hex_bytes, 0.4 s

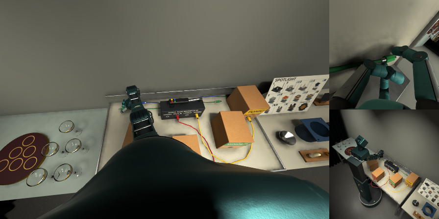R -316 756 455, -71 71 -2, -71 -71 -2, 39, tips 0 30 106, 24 14 153, -23 13 153. Base. Camera 1611, 0 86 51, 100 0 0

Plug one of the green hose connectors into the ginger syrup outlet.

800800800800800800ED58008008007137747C18F17707BD800800800
